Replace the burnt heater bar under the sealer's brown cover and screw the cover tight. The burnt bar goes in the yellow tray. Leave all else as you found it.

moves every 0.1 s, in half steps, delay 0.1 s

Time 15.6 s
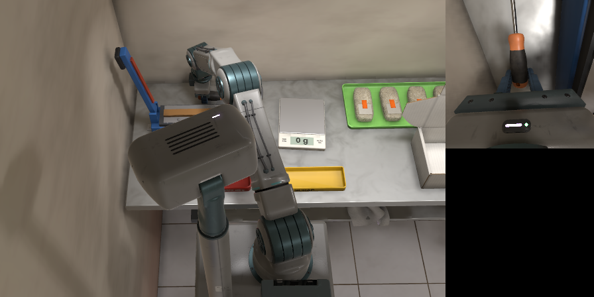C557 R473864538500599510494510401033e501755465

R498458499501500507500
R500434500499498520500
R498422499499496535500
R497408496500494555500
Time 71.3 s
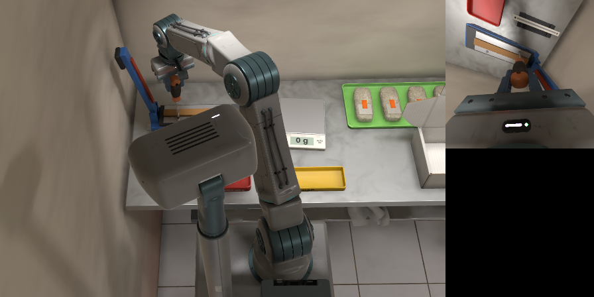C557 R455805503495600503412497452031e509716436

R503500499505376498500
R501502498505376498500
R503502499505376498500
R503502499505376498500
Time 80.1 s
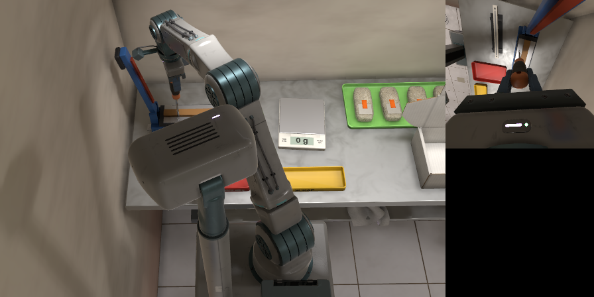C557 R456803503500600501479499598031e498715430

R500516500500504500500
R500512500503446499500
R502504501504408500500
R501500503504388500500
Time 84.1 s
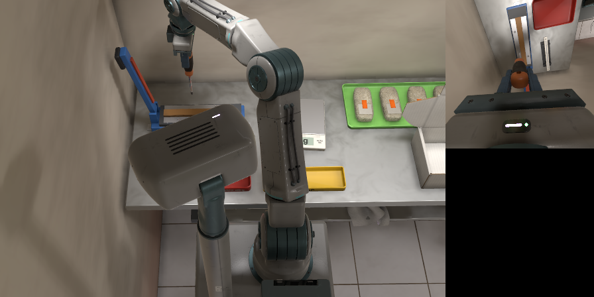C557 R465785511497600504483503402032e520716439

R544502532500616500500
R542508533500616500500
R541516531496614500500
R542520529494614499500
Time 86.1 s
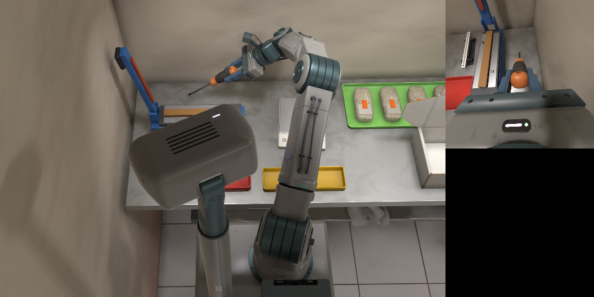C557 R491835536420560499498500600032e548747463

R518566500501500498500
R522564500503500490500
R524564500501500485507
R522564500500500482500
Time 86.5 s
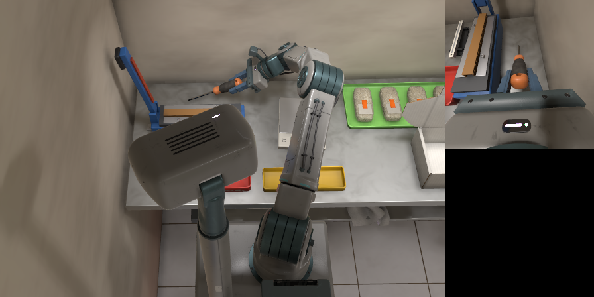C557 R495849536421561499498500600032e552758467

R515556501500500482500
R513552500501500485500
R509538500501500489500
R504526500
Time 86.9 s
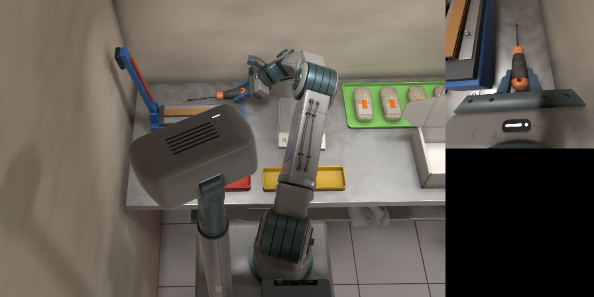C557 R498861536428569499498500600032e549762469

R502514501
R500508500
R500504500501500498500
hold
hold
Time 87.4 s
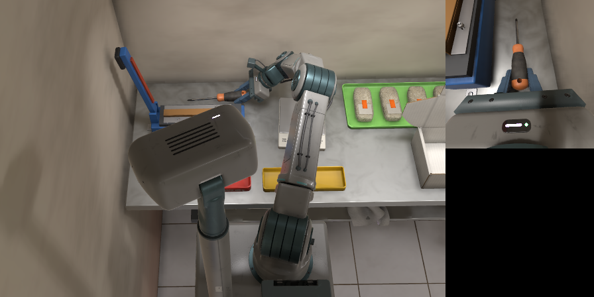C557 R498863536429570499498500600032e548764470

R500500500
R502498501501500498514
R502496501
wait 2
R500496500
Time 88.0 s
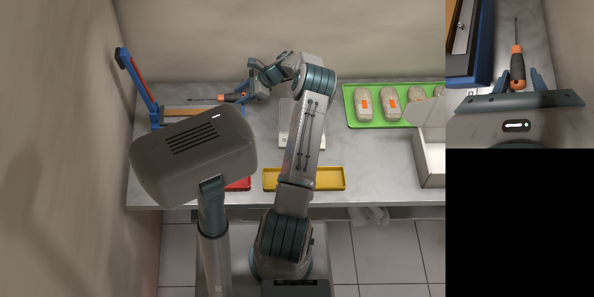C557 R499862536429570499498500600046e548763470

R498478499
R499454497500500500497
R496432494
R494422490499500502497
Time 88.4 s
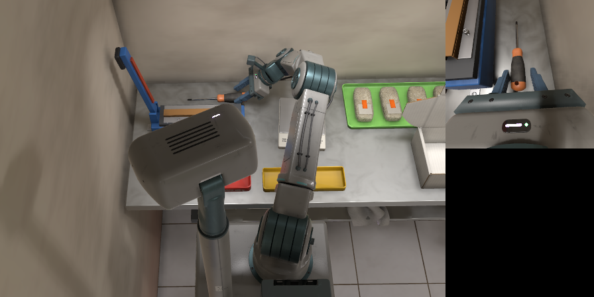C557 R498858536429571499498500600044e548760469

R484414481499500502497
R474414470498500504500
R462422455500500504500
R454436443
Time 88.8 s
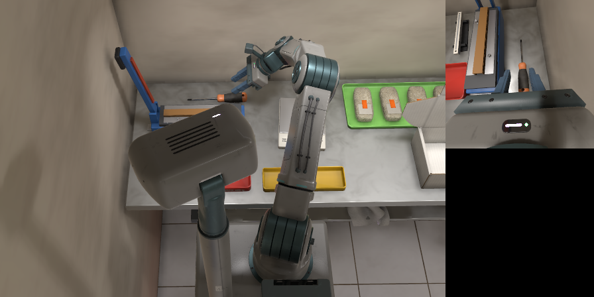C557 R495841532428570499499500600040e547746463

R445454434500500504500
R440470427
R444486431
R452494442499500502500
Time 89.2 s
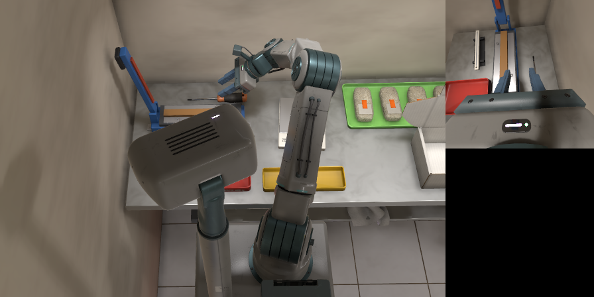C557 R485831519427568500499500600040e545733455

R464498459e503488488
R479500474e505494494
R492500485499498502500e504498497
R493500492
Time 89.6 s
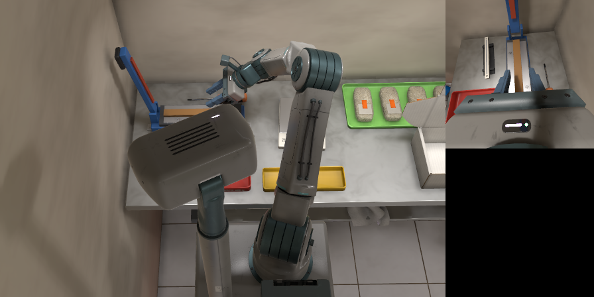C557 R477830510426567499499500600040e545729451

hold
hold
hold
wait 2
R480520499
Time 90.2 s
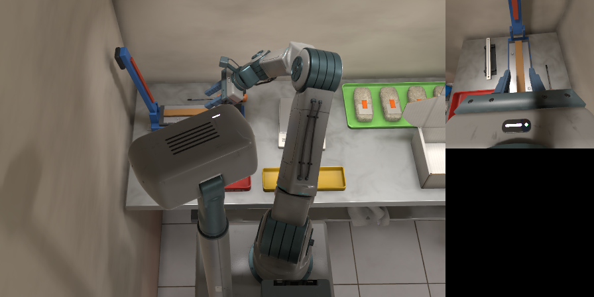C557 R476830509426567499498500600040e545729451

R461540499
R452552499
R461548499500502500500
R477538498
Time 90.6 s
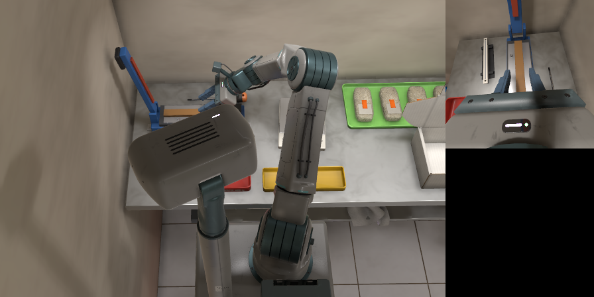C557 R470836509426567498498500600040e543733455

R487528498
R496518500
R497510501
hold
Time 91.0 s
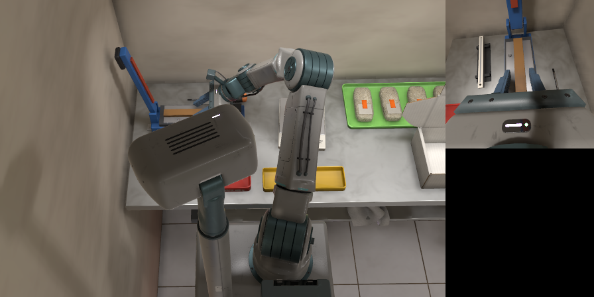C557 R466843508426567499499500600040e542738459

hold
R500500500500500500460
hold
hold
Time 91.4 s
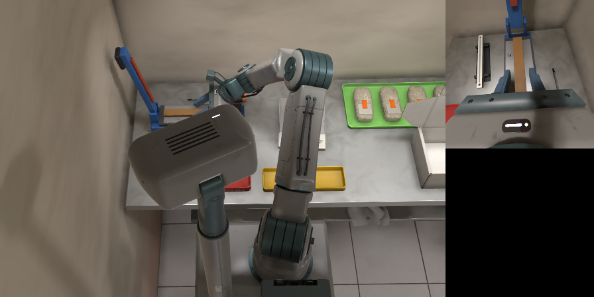C557 R466843508426567499499500600040e542738459

hold
R501498498
R501494498
R500490500
R500486500
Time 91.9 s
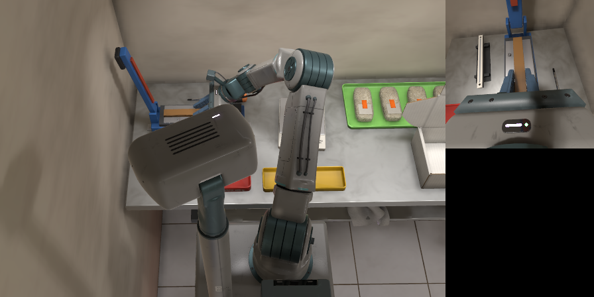C557 R466843508426567499499500600024e542738459

R500486500
R502490501
R502494501
R500496500
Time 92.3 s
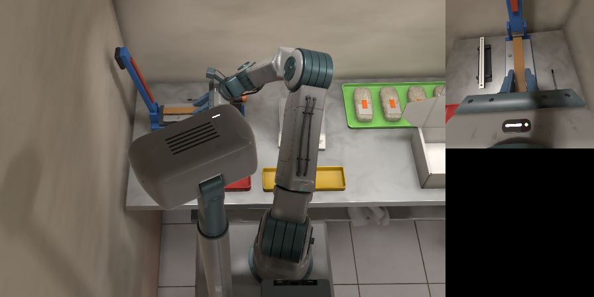C557 R466841508426567499499500600024e541736458

hold
hold
hold
R510490483
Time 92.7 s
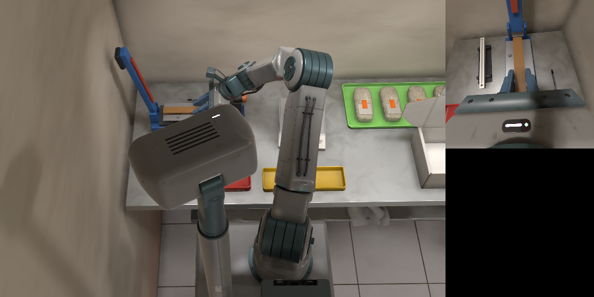C557 R466840508426567499499500600024e541736458

R521480461
R527478433
R524484414
R508488400
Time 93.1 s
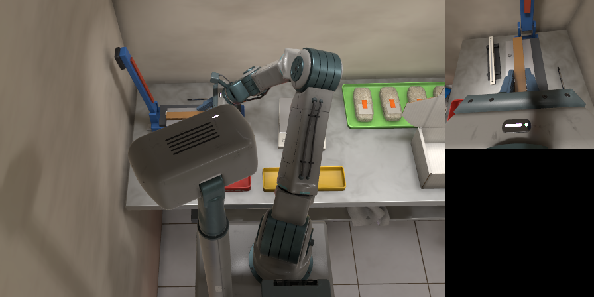C557 R470837499426567500499500600024e545731453

R494490393
R477496389
R467502393e536498486
R455514399e553530510
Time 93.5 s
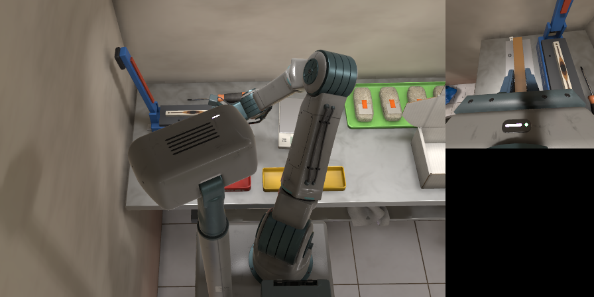C557 R468835477426567500499500600024e551724445

R451524408
R455530427
R462530451e605668559
R466530464
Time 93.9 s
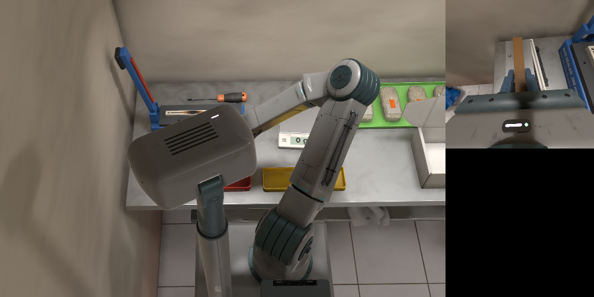C557 R459840459426567499499500600024e567740451

R460538468500500500500e522634546
R452556470e495638548
R453568478
R464566487
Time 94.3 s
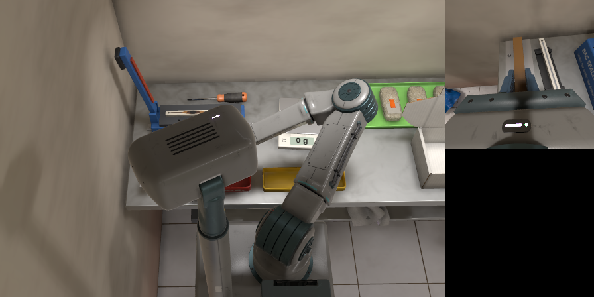C557 R450849453426567499498500600024e574771462

R478552494
R492538498
R498526499
R502516501
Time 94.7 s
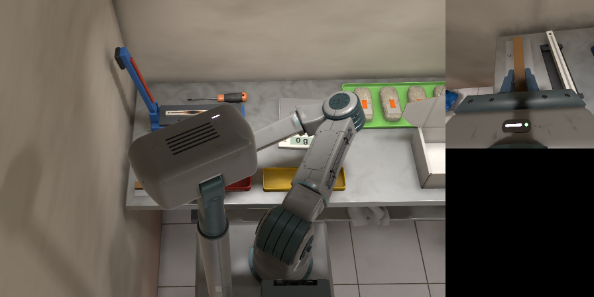C557 R446859452426567499499500600024e571788466

R503512499
R502514501
hold
hold
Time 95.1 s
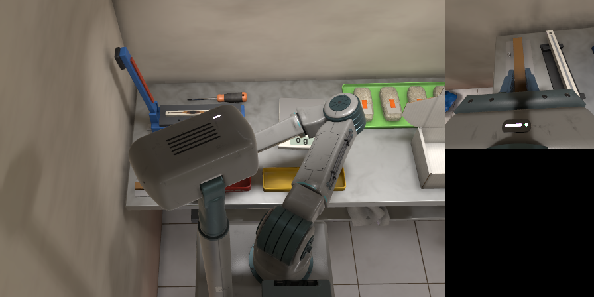C557 R446860452425566499499500600024e571790466

R502506501
R500500500500500496516
hold
hold
hold
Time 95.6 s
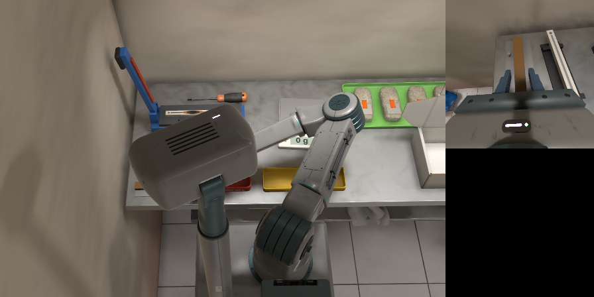C557 R446860452425567499499500600039e571790466

R502494501
R505478507
R509462518500500500491
R517454539
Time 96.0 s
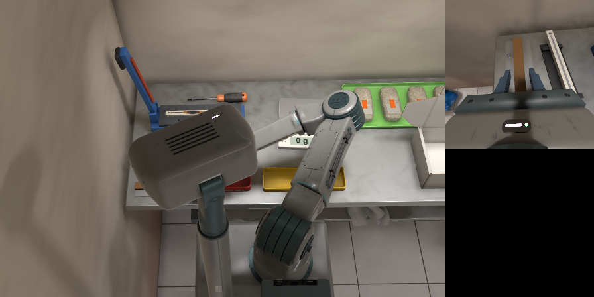C557 R446859452426567499499500600040e571786466

R524454556
R529460565e477366474
R529468565e446354470
R527472568e402338464
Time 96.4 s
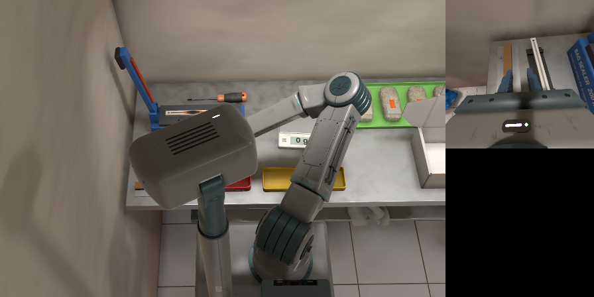C557 R450850461426567499498500600031e568762462

R531466579502502501500e382346455
R537460584
R541456591
R541458591
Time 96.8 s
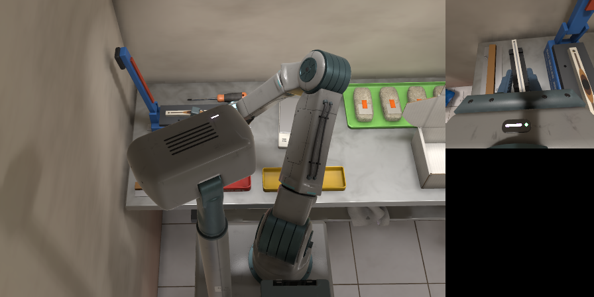C557 R457843478426567500499499600031e548733454

R540462588
R538462587
R536468577
R531472566
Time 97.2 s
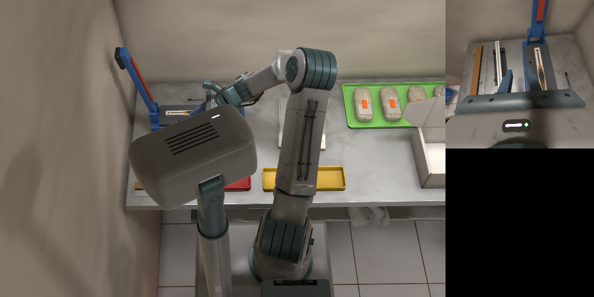C557 R466835497426567499499500600031e541727451

R520482545
R512488530
R506494516
R503496508
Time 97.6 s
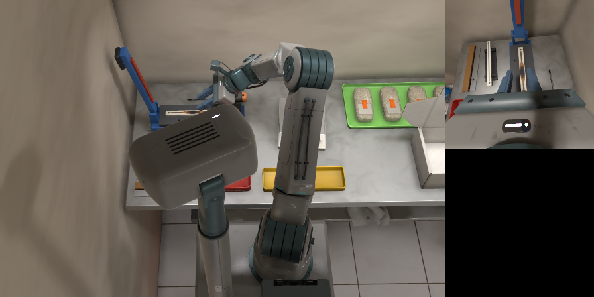C557 R470831507426567499499500600031e540728451

hold
hold
hold
R487522500
R473544500
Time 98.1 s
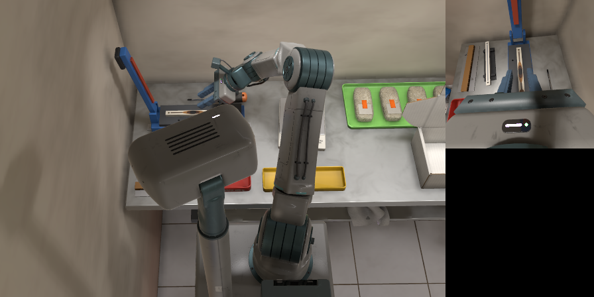C557 R471830508426567500499500600031e540728452

R469556501499498502500
R478550500
R487538498
R494526499
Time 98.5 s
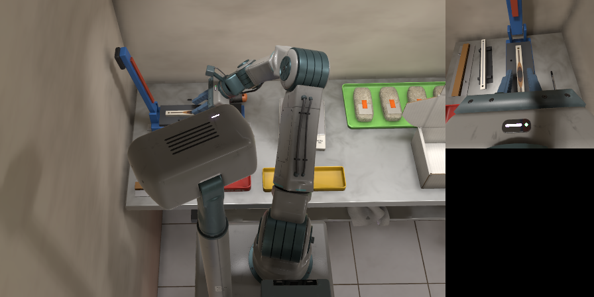C557 R466839508425567499499500600031e539735457

R497516501
R500508500
hold
hold
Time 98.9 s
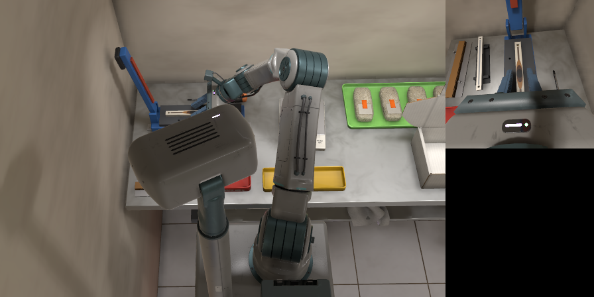C557 R464844508425567499498500600031e539738459

hold
R500500500500500500470
hold
hold
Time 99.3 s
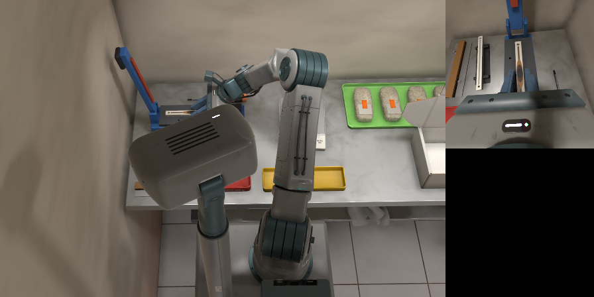C557 R465844508425567499498500600022e539738459

hold
R500496500
R500488500
R500484500
R500482500
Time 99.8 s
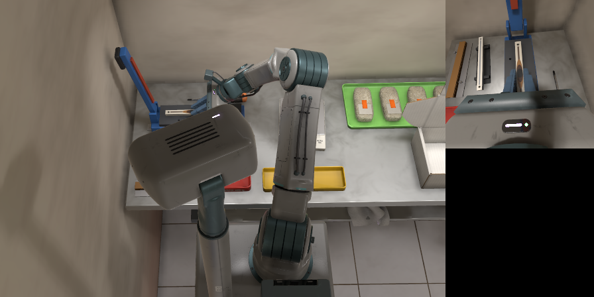C557 R464843508425567499499500600015e539737459

R500486500
R500492500
hold
R502498501
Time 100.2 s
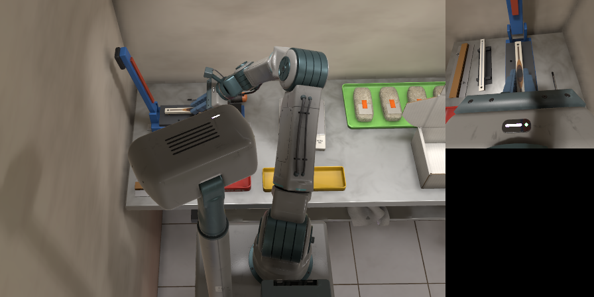C557 R464840508425567499498500600015e539736458

hold
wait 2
R520488481500474500500
R544476459501446498500
R563472446501428498500
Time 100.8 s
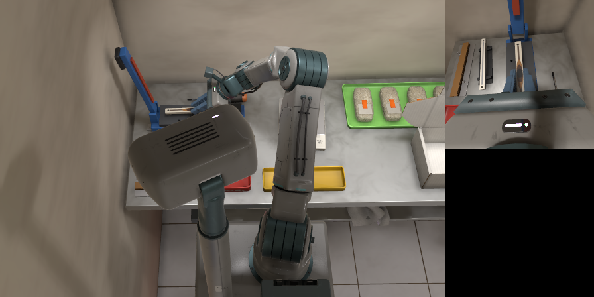C557 R466839507426567494492500600015e539735458

R571476441498422499500
R577484437498420499500
R583492438498418499500
R585496439498418499500
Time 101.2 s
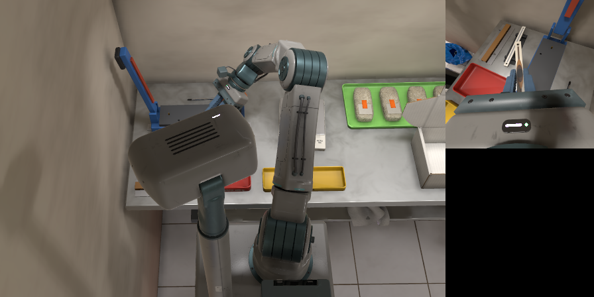C557 R480835496438567458444500583015e539736458

R584498440498418499500
R586500441501418498500
R587502444501418498500
R588504447498418499500
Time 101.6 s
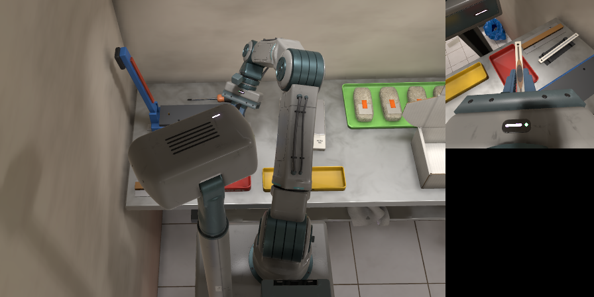C557 R497834484471567432408499539015e537738460

R589506449498418499500e490488493
R588508451498418499500e491480487
R587508453501418498500e489472481
R585510456501418498500
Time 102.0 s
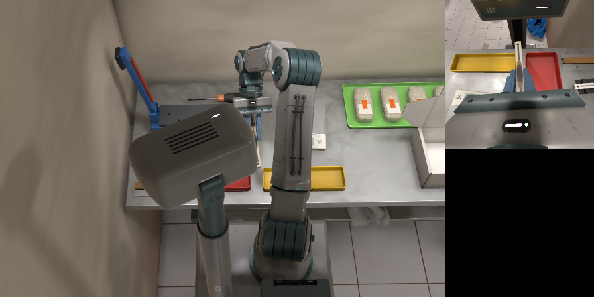C557 R515836473512567427401499483015e535735458

R586512459501418498500
R585516461498418499500
R583518462498418499500
R579522465500418500500
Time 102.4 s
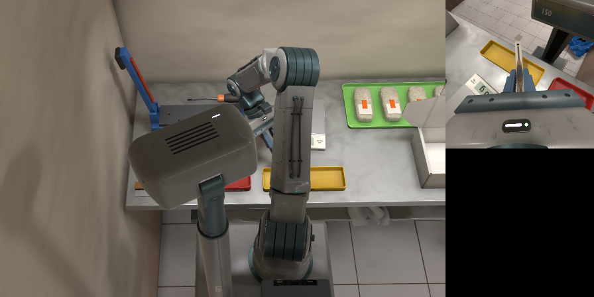C557 R533838465550567445426500432015e532728453

R573524468500420500500e495472473
R564528473500426500500e497484483
R554530479501434498500e495494493
R536526484500450500500e494500499
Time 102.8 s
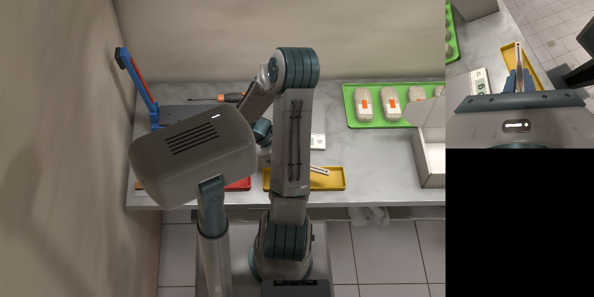C557 R548844458572567480473500404015e531723447

R520520490500468500500e495504502
R512512494500482500500
R506506496500490500500
hold
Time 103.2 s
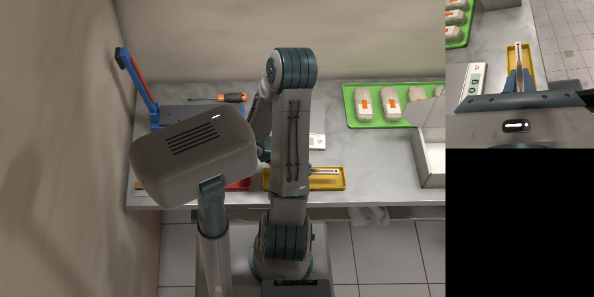C557 R553848456574567499499500400015e530723448

R502500501
hold
hold
R498524499
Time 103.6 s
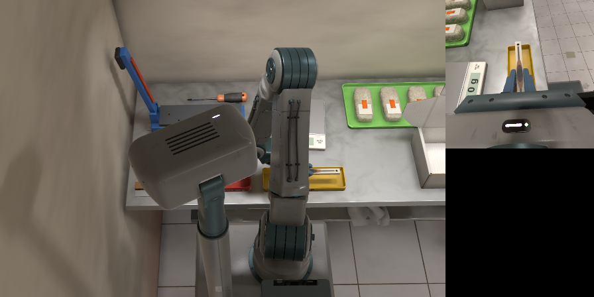C557 R554848456574567501501500400015e530723448

R498548499
R497556501
R499548502
R500536500500500500500
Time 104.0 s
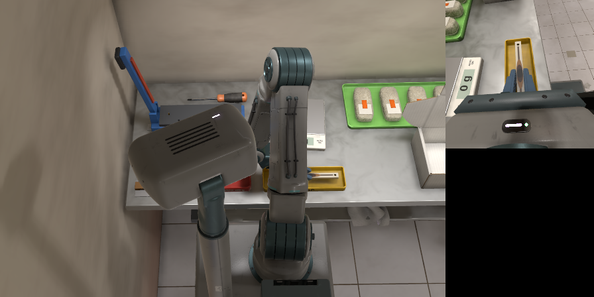C557 R553856456574567501501500400015e529730454

R500526500
R498514499
hold
hold
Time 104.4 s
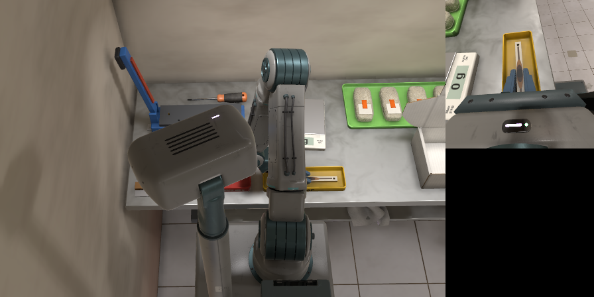C557 R554860456575566501501500400015e528735458

R498506499
R500502500498500504510
R501500498498500504508
hold
